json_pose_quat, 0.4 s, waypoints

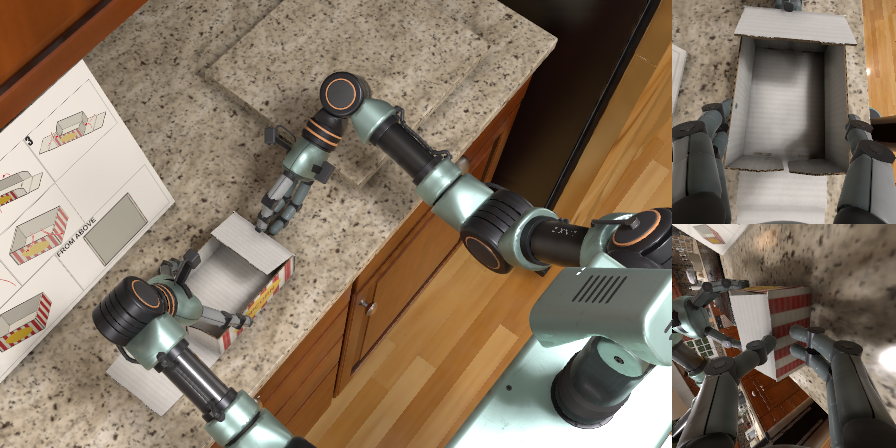R 580 -115 975, -3 81 -58, 2 -58 -81, 14, tips 0 -17 146, 12 14 146, -12 14 147. L 573 37 969, 1 -59 -81, -100 -4 2, 118, tips 0 75 145, 12 -59 148, -12 -61 150. Base. Camera 86 456 2425, 25 -39 -89, -77 -63 6
{"right": {"position": [0.580, -0.115, 0.975], "rotation": [0.457, -0.889, -0.017, 0.007], "gripper": 0.014, "thumb": [0.000, -0.017, 0.146], "index": [0.012, 0.014, 0.146], "middle": [-0.012, 0.014, 0.147]}, "left": {"position": [0.573, 0.037, 0.969], "rotation": [0.220, 0.688, -0.655, 0.220], "gripper": 0.118, "thumb": [0.000, 0.075, 0.145], "index": [0.012, -0.059, 0.148], "middle": [-0.012, -0.061, 0.150]}, "base": [0.000, 0.000, 0.000]}

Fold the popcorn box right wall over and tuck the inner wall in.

{"right": {"position": [0.579, -0.108, 0.976], "rotation": [0.439, -0.898, -0.017, 0.007], "gripper": 0.009, "thumb": [0.000, -0.012, 0.145]}, "left": {"position": [0.573, 0.036, 0.968], "rotation": [0.218, 0.685, -0.656, 0.229], "gripper": 0.103, "thumb": [0.000, 0.054, 0.150], "index": [0.012, -0.035, 0.149], "middle": [-0.012, -0.046, 0.152]}}
